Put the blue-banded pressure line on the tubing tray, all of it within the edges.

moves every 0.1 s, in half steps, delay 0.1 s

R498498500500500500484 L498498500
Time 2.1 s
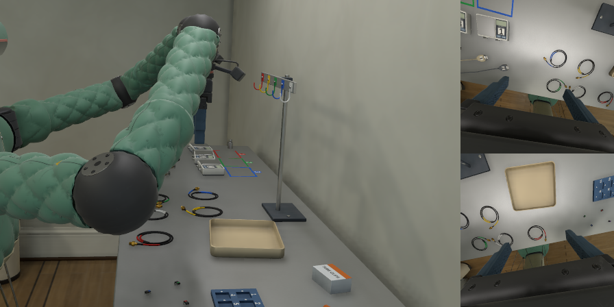C512 R484556549500600500516500401110e460556439 L472553666500600500516500401110e403553755

R497504516500502500500e505488510
R497512540500508500470e507464519 L498496502e498492500
R495522568500514500500e510442531 L495496508e490486505
R493528590500518500485e514424547 L493496513e485486507
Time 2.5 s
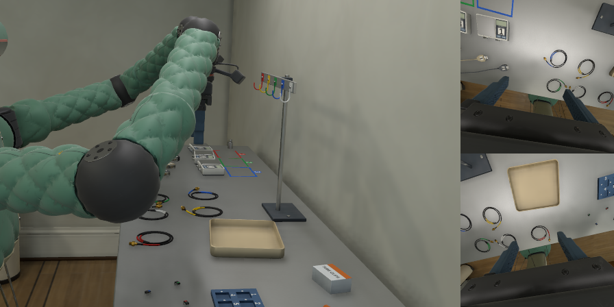C512 R484559555500600500512500401079e460552440 L472553666500600500516500401110e402552755

R494534602500518498500e527438566 L495498518e485492507
R495538610500520498484e544468584 L494498522e483492507
R497542614502520500500e553490596 L496498524e481492509
R497540612502520500485 L494496524e479494510
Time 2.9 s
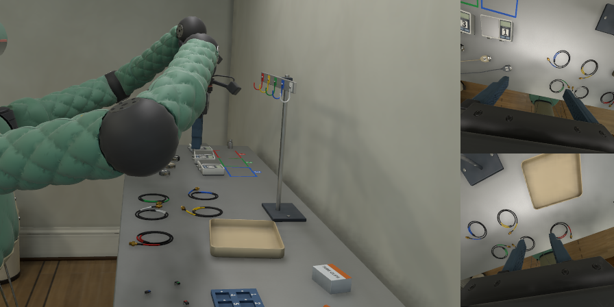C512 R483567577500600499497499400048e465539453 L471554671500600500516500401110e397549757

R495540614502522498500 L492496523e475488510
R493540612502522498500 L492496525e473480508
R493542612502520498500 L492494527e471478508
R493546612502520500500 L494496528e471480508
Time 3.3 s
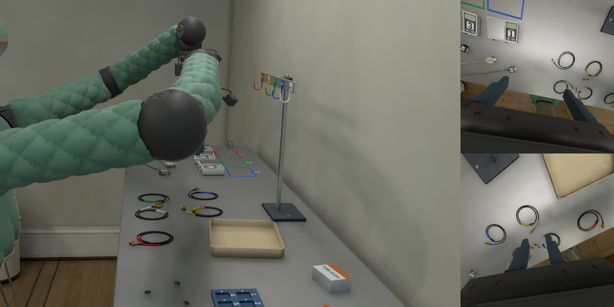C512 R483576602500600499481499402032e475537475 L470553677500600500516500401110e390546760

R496550608502520500500 L494496526e477492508
R496554606502520498500 L494496524e485502507
R497558594502520498500 L494498522e492508505
R496564578502520500500 L494496522e492508505
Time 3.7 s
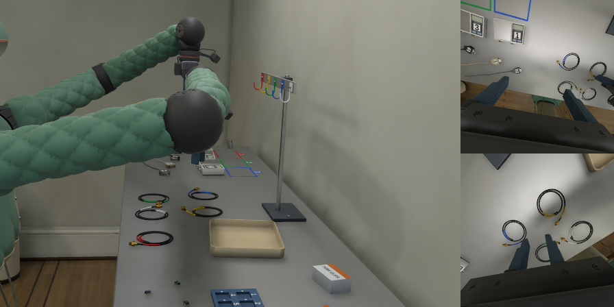C512 R482588626500600499467499406032e482538497 L469554683500600500516500401110e383543762

R498564556502520500500 L495494518
R498556528500520498500 L495494514
R497542508502518498500 L495496508
R498522500502514500500 L496496504
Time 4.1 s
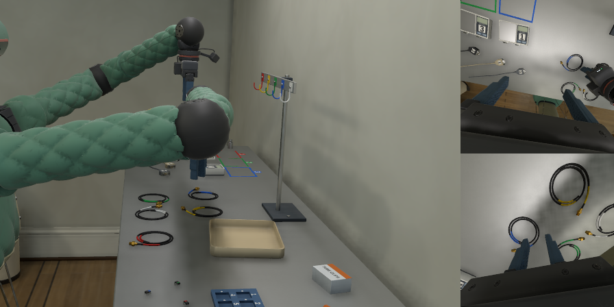C512 R482601636500600499453499412032e485543510 L469553687500600500516500401110e380544763

R498510498500510500500 L496496502
hold
hold
hold
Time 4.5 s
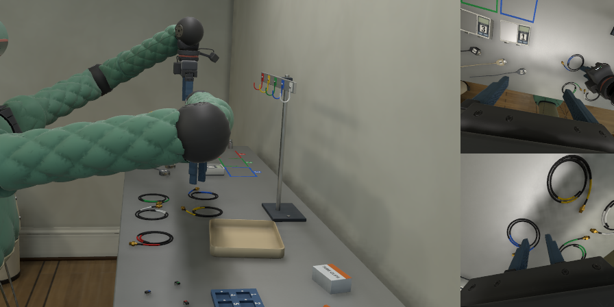C512 R482604636500600499448499415032e485545510 L468553688500600500516500401110e379544764

hold
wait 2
R498494494 L498494494
hold
L496494494
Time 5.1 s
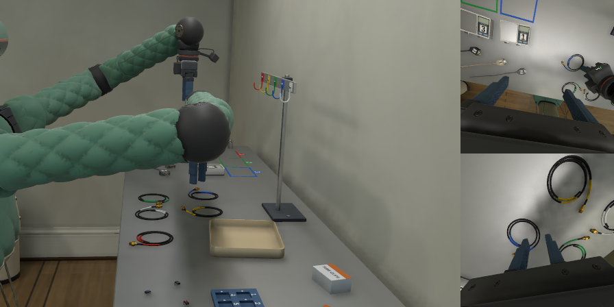C512 R482604636500600499448499414032e485545510 L469553688500600500516500401110e380544764

R496496498
L498496498
hold
R498514498
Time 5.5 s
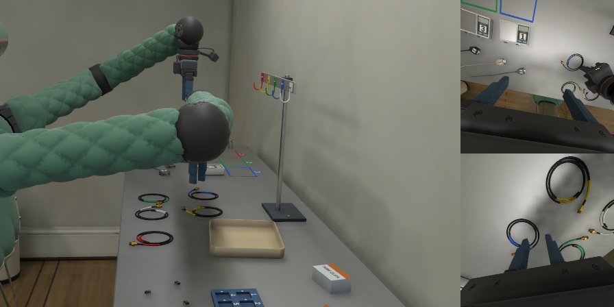C512 R481603636500600499448500414032e485545510 L468553688500600500516500401110e380544764

R498540496
R498552496
R498546496
R496530498
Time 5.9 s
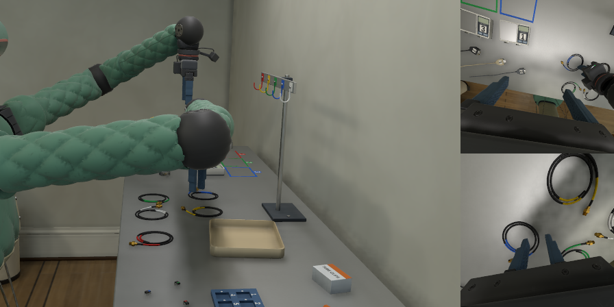C512 R481611635500600499448499415032e486549509 L468553688500600500516500401110e380544764

R496514498
R498504498
hold
hold
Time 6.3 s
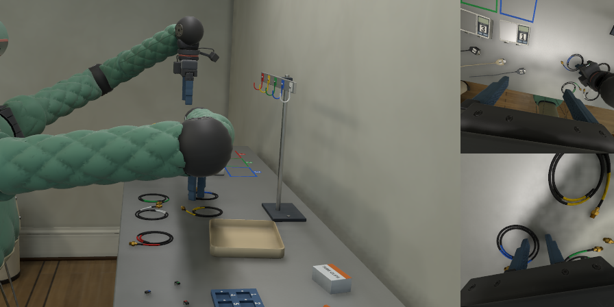C512 R481616635500600499448499414032e486552510 L468553688500600500516500401110e380544764

R498496498502500500468
hold
R498498498
hold
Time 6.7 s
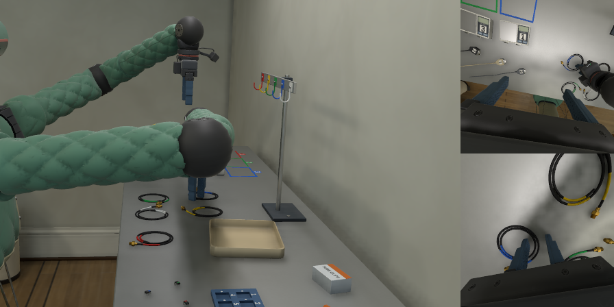C512 R481616635500600500448500414029e486552509 L468553688500600500516500401110e380544764

hold
hold
hold
hold
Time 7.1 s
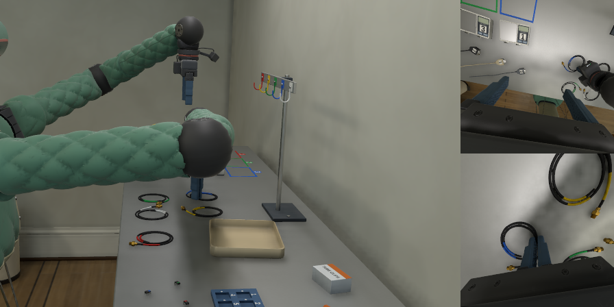C512 R481616635500600500448500414005e486552509 L468553688500600500516500401110e380544764

hold
hold
R498498500
hold
R498498500
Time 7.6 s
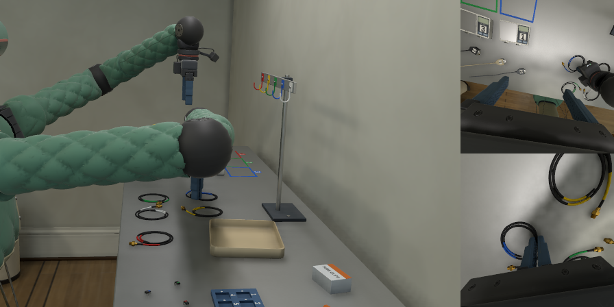C512 R481616635500600500448500414005e486552509 L468553688500600500516500401110e380544764

hold
hold
R498494498e500496506
R498476498e498486506
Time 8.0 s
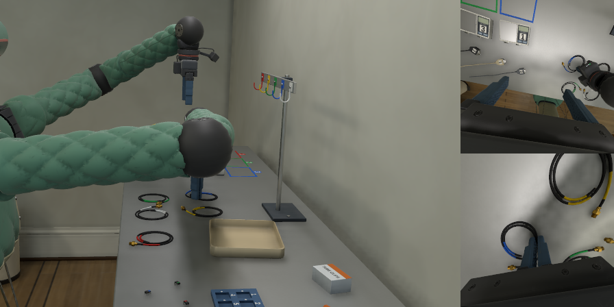C512 R481616635500600500448500414005e486552509 L468553688500600500516500401110e380544764

R498450498e497482508
R498428498
R498412498
R498396496
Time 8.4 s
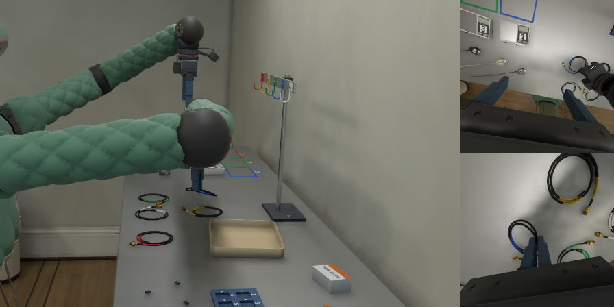C512 R481607635500600500448500414005e485547509 L468553688500600500516500401110e380544764

R503388490e488454501
R513394463e486458477
R526418430e486476447
R536454402e486496421
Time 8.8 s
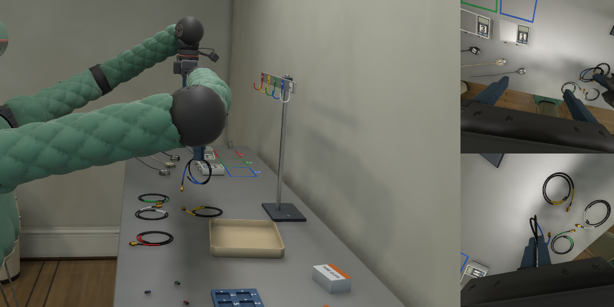C512 R483584632500600500448500414005e482536506 L468553688500600500516500401110e380544764

R543482389
R545498387
R545500387
R543498387e477520412
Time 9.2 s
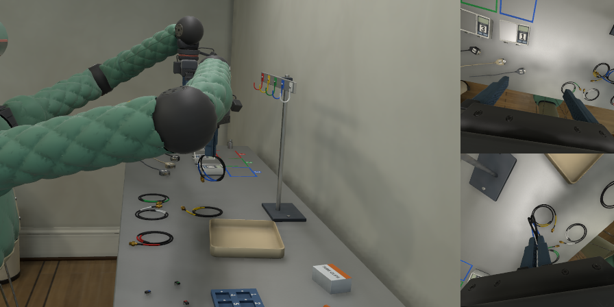C512 R492579610500600501448501414005e478537484 L468553687500600500516500401110e380544764

R545498385e471518409
R545496385e470522415
R545498385e470528421
R545500385e468524427
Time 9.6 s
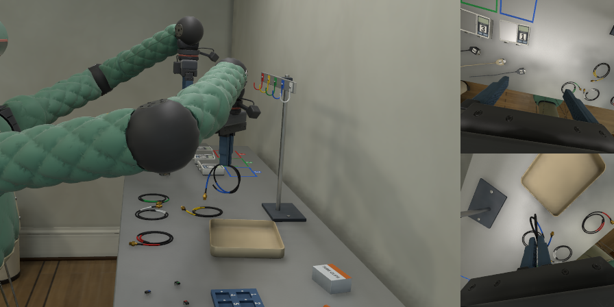C512 R502579585500600501448500414005e471541463 L468553688500600500516500401110e380544764

R543500387e465522431
R538498401e470520444
R533496416e477518458
R525498436e482514469
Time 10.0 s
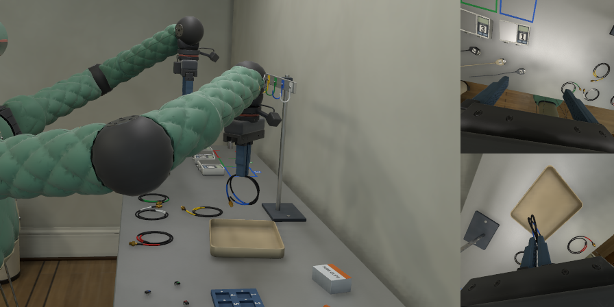C512 R511579562500600501448500414005e463545447 L468553687500600500516500401110e379544764

R516498453
R508498475
hold
hold
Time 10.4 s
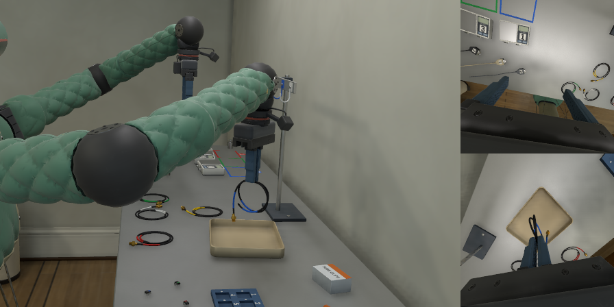C512 R516580551500600500448500415005e459547440 L468553687500600500516500401110e379544764

hold
hold
R498496498
hold
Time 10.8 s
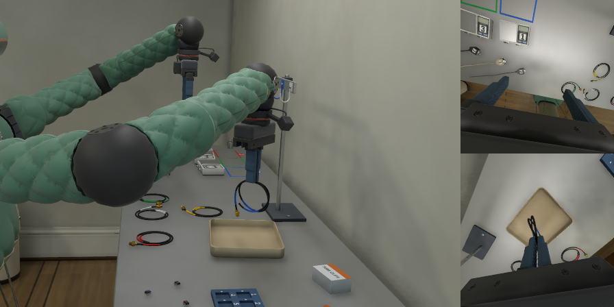C512 R516580551500600500448500415005e459547440 L469553687500600500516500401110e380544764

R498496498
hold
hold
hold
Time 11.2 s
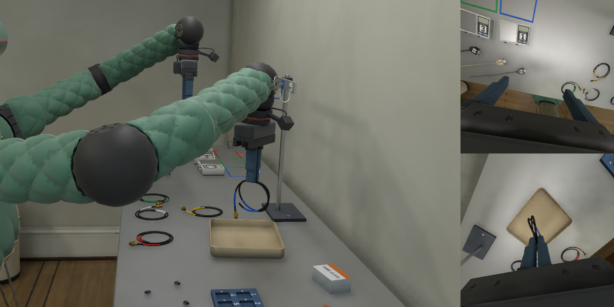C512 R516579551500600500448500414005e459546440 L468553688500600500516500401110e379544764

hold
hold
R498524498
R496552498
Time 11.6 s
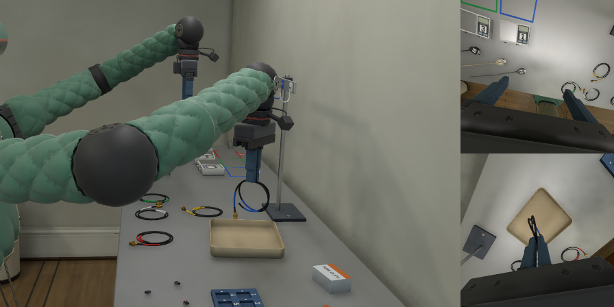C512 R516579551500600500448500414005e459546440 L468553688500600500516500401110e379544764

R495574492
R491578483
R482576471e490536479
R477562464e482528473
